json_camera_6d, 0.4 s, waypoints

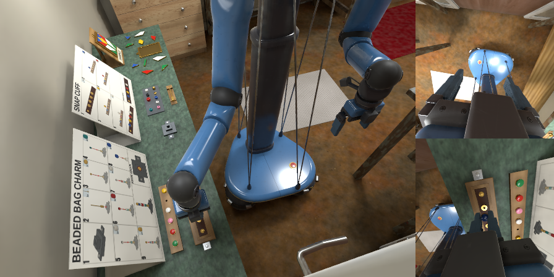R -36 242 751, 11 56 82, -95 30 -8, 16. L 476 -38 786, 11 56 82, -97 24 -4, 94. Base. Camera 817, -11 -56 -82
{"right": {"position": [-0.036, 0.242, 0.751], "rotation": [0.287, 0.772, -0.567, -0.952, 0.297, -0.077], "gripper": 0.016}, "left": {"position": [0.476, -0.038, 0.786], "rotation": [0.222, 0.790, -0.572, -0.969, 0.244, -0.039], "gripper": 0.094}, "base": [0.000, 0.000, 0.000]}

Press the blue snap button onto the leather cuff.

{"right": {"position": [-0.034, 0.249, 0.755], "rotation": [0.287, 0.771, -0.568, -0.952, 0.298, -0.076], "gripper": 0.009}, "left": {"position": [0.476, -0.038, 0.786], "rotation": [0.222, 0.789, -0.572, -0.969, 0.244, -0.039], "gripper": 0.094}, "base": [0.000, 0.000, 0.000]}
